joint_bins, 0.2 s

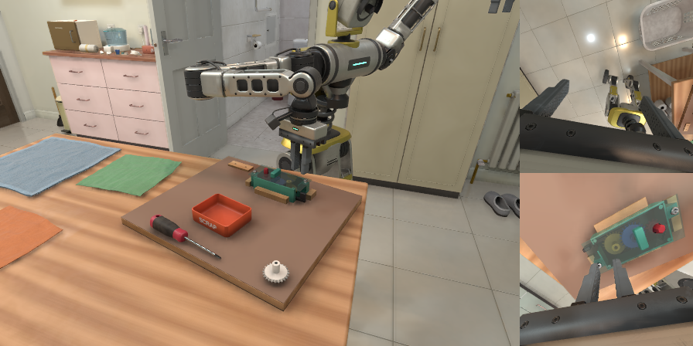R joints 95 108 -89 132 -88 95 -67, 248 -411 1030, 0 0 -100, -100 -3 0, 21. L joints -20 147 48 71 140 -113 27, 386 265 1375, 0 0 -100, 0 -100 0, 110. Torso joints 464. Base. Camera 733 -957 1400, -67 57 -47, 65 76 0

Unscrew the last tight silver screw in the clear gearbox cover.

122 136 133 131 129 127 198 49 128 128 128 128 128 128 128 255 128 128 128 128
